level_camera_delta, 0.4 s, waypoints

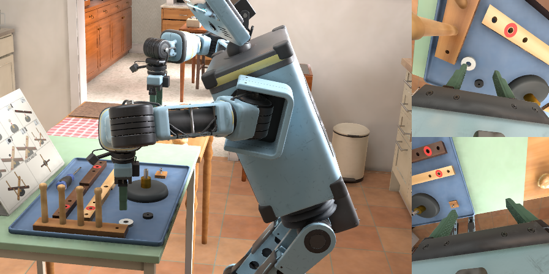R -155 556 1983, 0 100 0, 10 0 100, 110. L -207 695 1498, 0 100 0, -14 0 99, 60. Base. Camera 759, 1 32 95, 100 -4 0

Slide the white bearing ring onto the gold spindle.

R500500500 L508499479500420500500 B500500500
